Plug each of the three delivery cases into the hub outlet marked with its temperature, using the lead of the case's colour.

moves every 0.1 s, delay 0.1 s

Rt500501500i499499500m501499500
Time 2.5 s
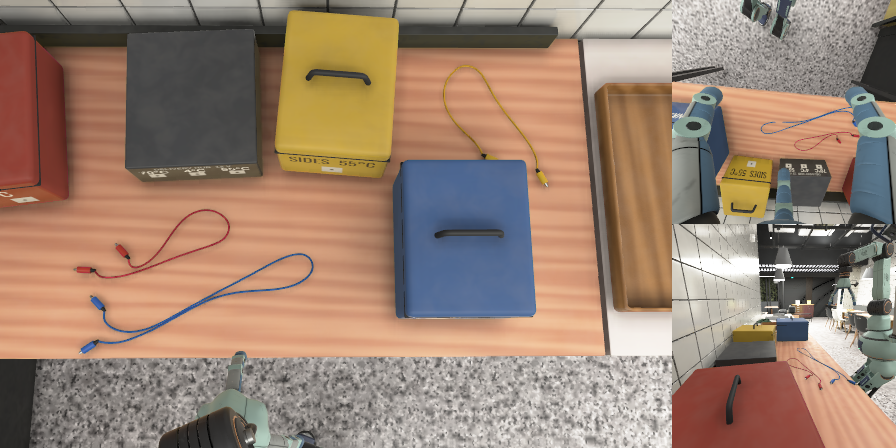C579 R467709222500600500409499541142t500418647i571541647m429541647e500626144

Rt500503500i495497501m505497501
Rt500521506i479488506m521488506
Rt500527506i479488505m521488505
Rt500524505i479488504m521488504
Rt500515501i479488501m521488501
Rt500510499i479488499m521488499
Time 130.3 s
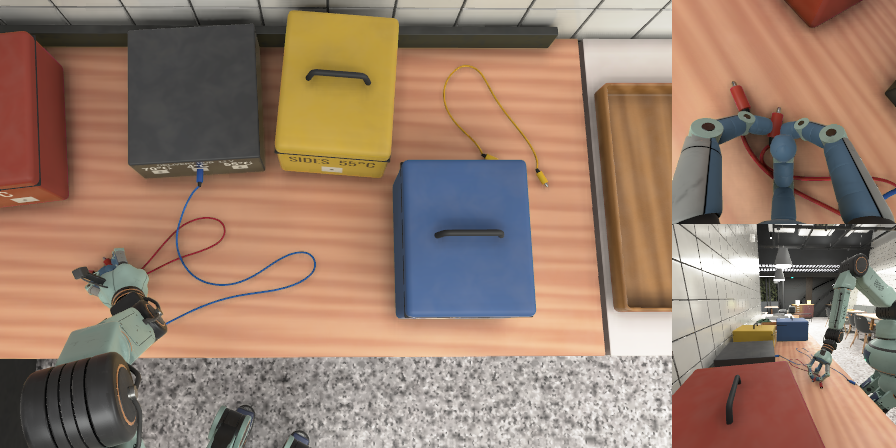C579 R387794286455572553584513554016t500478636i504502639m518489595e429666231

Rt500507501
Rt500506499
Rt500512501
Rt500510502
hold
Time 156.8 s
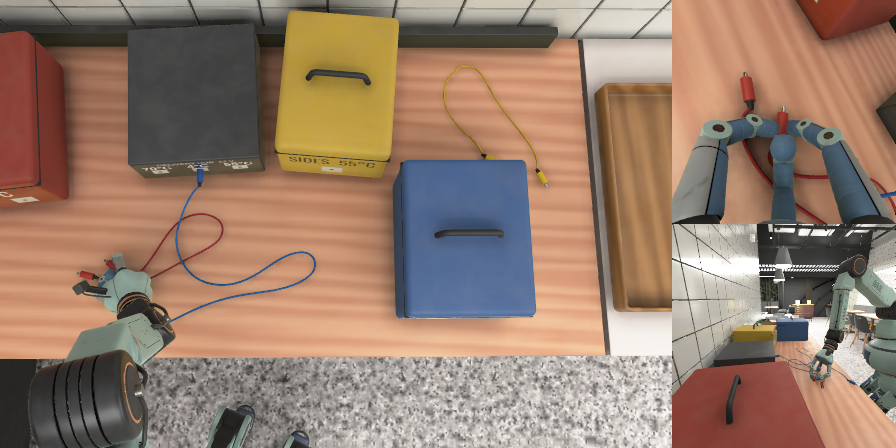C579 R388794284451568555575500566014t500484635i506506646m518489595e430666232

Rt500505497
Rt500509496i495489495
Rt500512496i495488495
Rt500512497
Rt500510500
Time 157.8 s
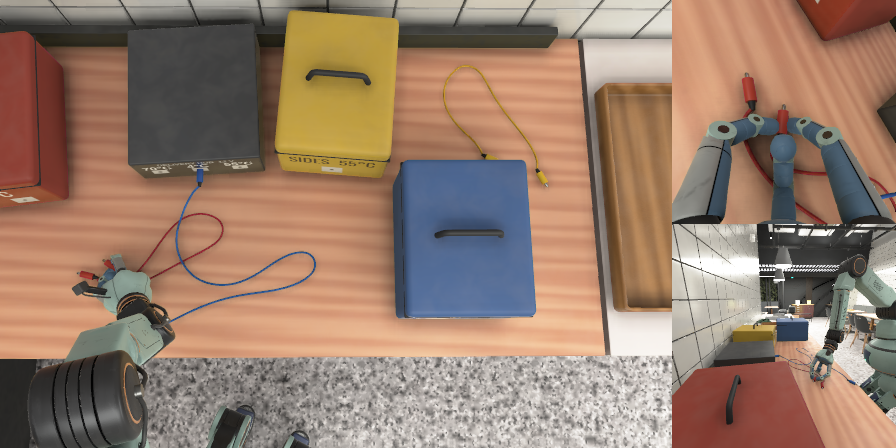C579 R387794284451568554575501567015t500485640i508506648m518489595e430666232

hold
hold
hold
hold
hold
R500501502
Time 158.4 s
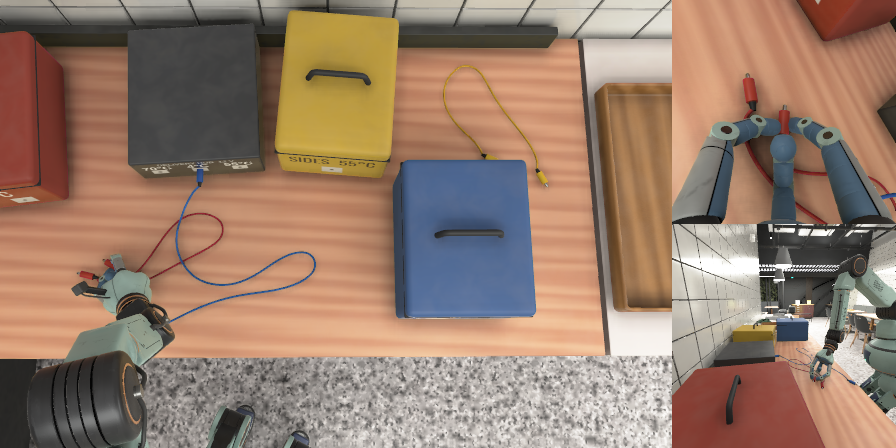C579 R387794283451568554575501567014t500487640i509508649m518489595e430666232

R500499502
R500496501
R500493500
R500491500t500496501
R499490501t500489505i495494497
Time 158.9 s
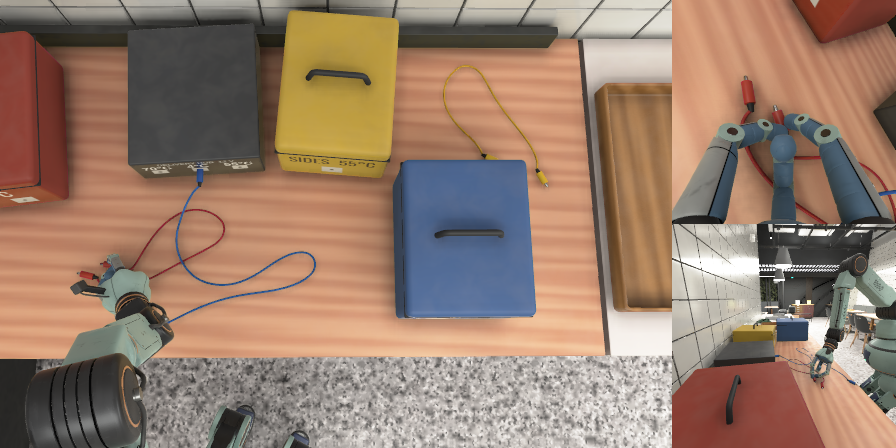C579 R387792284451568554575501566005t500499634i509498647m518489595e431665230

R500493500t500490505i496496497
Rt500494503
Rt500496503
hold
R500500500t500488507i497505499m498502511
R500494500t500441512i505518499m463522551
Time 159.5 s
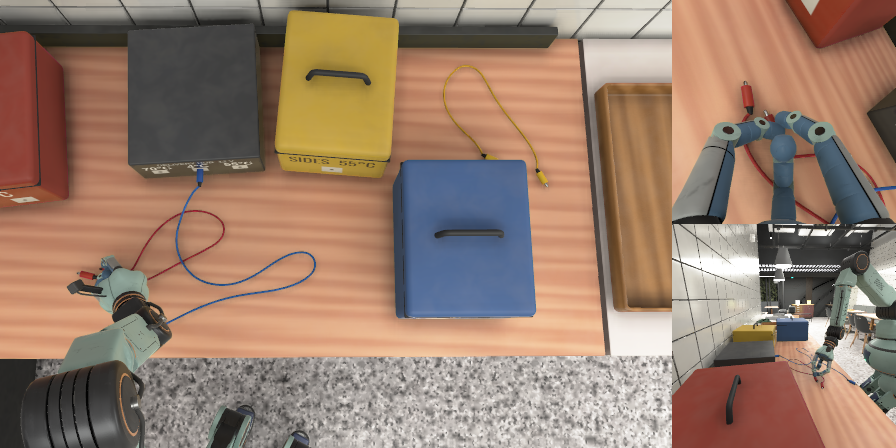C579 R387789284451568554575501567012t500492636i510491646m518489595e431662229

R500485500t500445510i509520501m462522550
R500482500t500463502
R500483500t500489498m483510510
R500488500t500497499
R500493500
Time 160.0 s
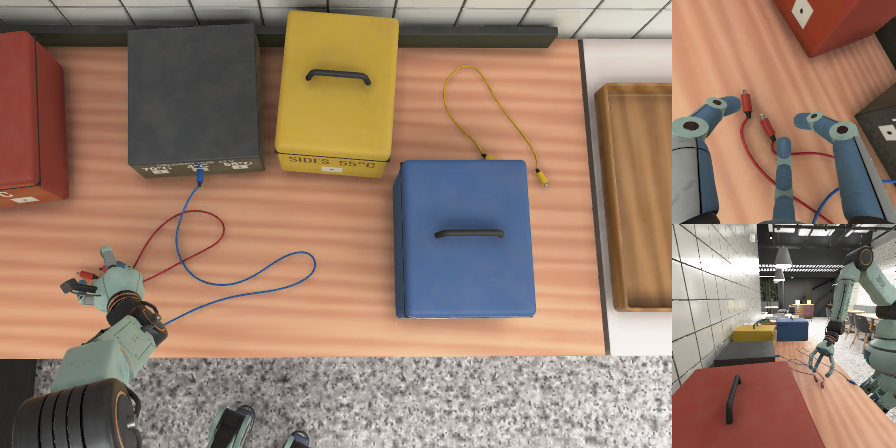C579 R387781284451568554575500567055t500438647i519511647m481511647e432657224

R500497500t500501500
R500499500t500506500
Rt500511500
Rt500514500
Rt500513500
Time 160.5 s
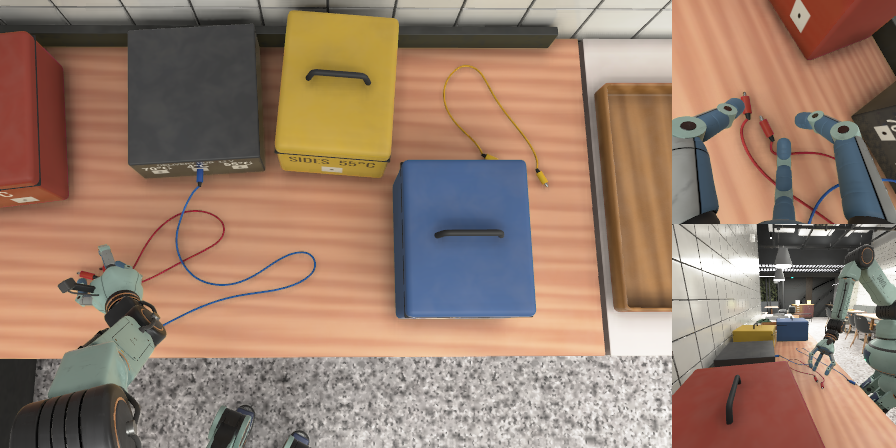C579 R387780284451568554575501566051t500445647i520512647m480511647e433655223

Rt500512500
Rt500512500
Rt500512500
Rt500512500
Rt500513500
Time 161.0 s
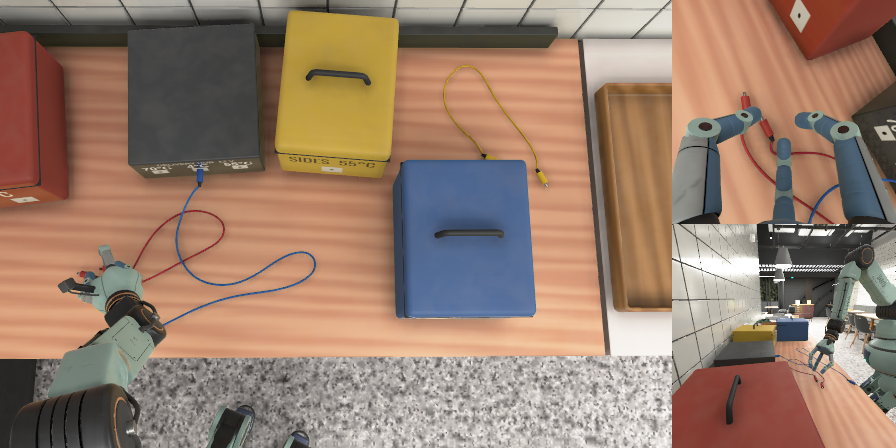C579 R387780284451568554575501567038t500464647i520512647m480511647e433655223

Rt500502499i498499499m502499499
Rt500507497i489493495m506497498
Rm508495498
Ri492495496m512493494
Rm511493494
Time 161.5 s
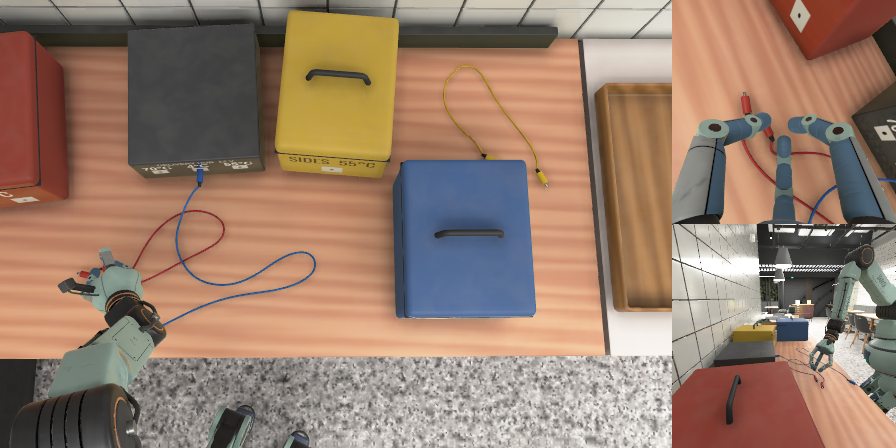C579 R387780284451568554575501567019t500476644i511506643m486508645e433655223

Rm511494493
Rm511494493
Rm510494492
Rm510495492
Rm510495491
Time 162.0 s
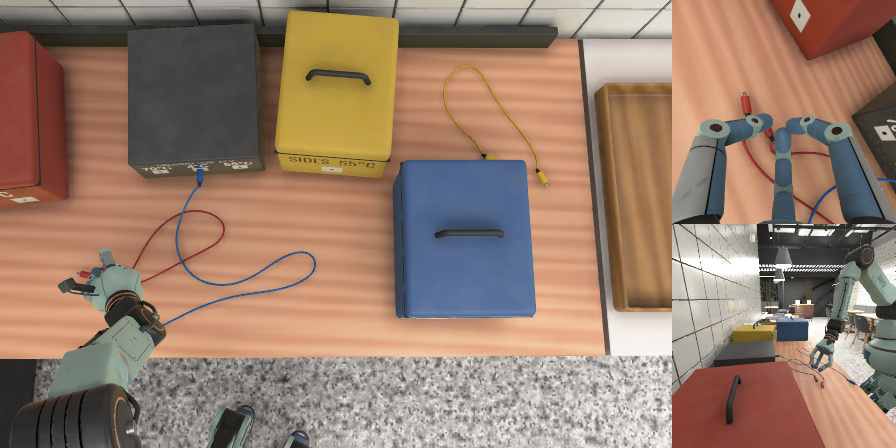C579 R387780284451568554575501567009t500477644i511506643m501498635e433655223

Rm510496491
Rm509496490
Rm508496490
Rm507496490
Ri498499500m503498495
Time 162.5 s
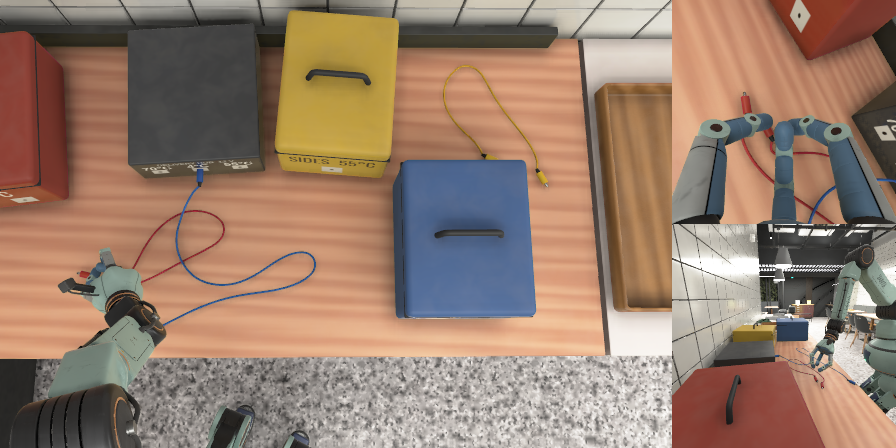C579 R387780284451568554575501567017t500477644i509505642m514492621e433655223

Ri510506505m503498493
Rm502499494
Rm502499494
Rm501499494
Ri502501500m501499494
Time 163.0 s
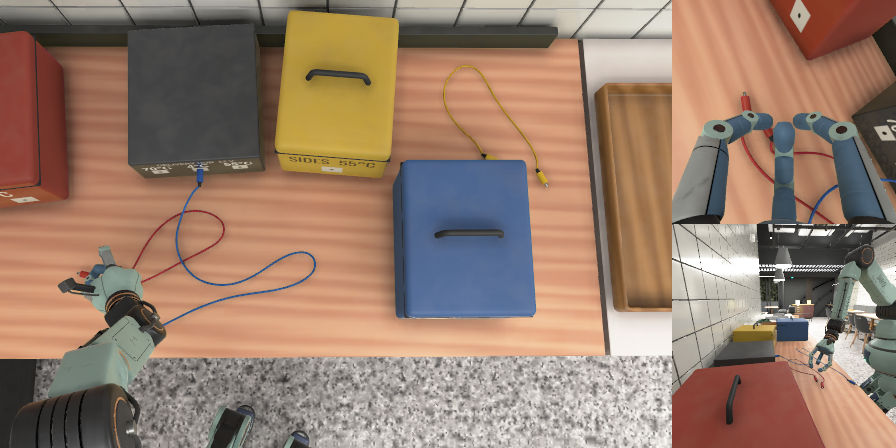C579 R387780284451568554575501567028t500477644i518511647m518490611e433655223

Rm501500495
Rm500500495
Rm500500495
Rm500500495
Rm500500495
Rm499500495
Rm499500496
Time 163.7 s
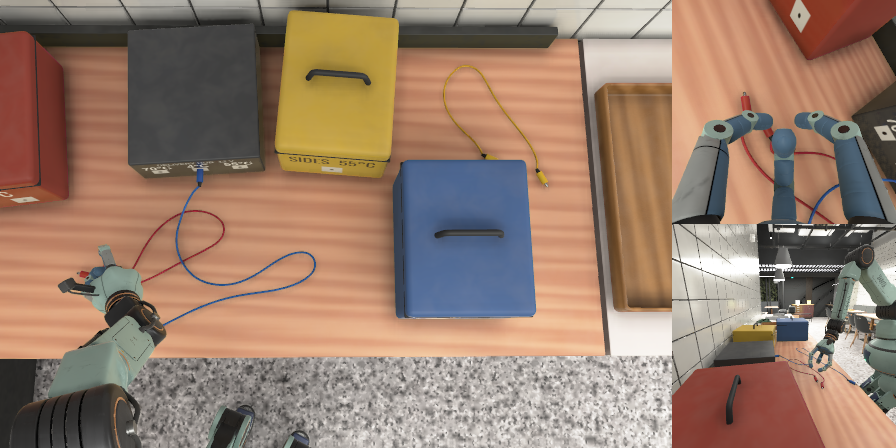C579 R387780284451568554575501567029t500477644i520511647m519489599e433655223

Rm499500496
R500502501500495501500
R500504502500487503500
R501505503500481505500
R501505503500478505500
R501504502499477504500
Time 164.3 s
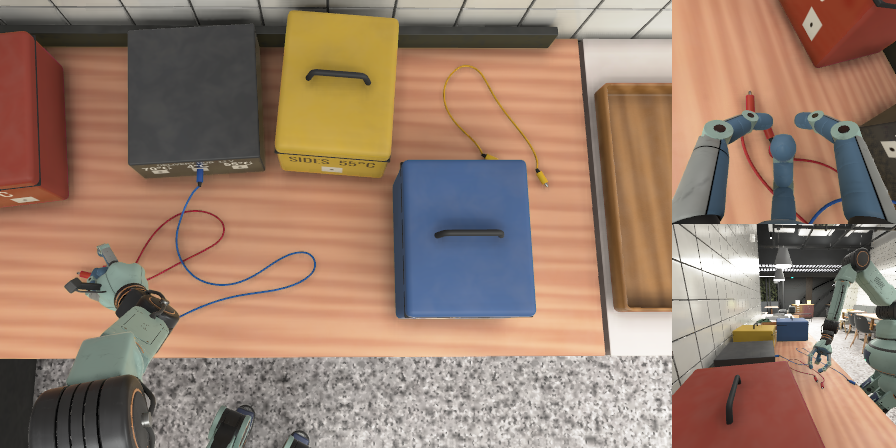C579 R387781284440566545562503578028t500477644i520511647m518489596e437659227

R501504502498475502500
R500505503497475499500
R500506503495475497500
R500509502494477494500
R500514502494480491500
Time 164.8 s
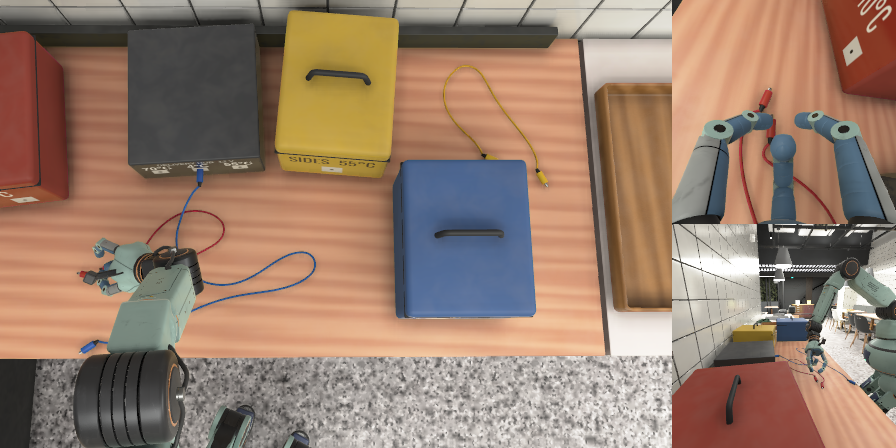C579 R387784285426567511522508597028t500477644i520511647m518489596e442667234

R500513502495486492500
hold
hold
hold
R499501499
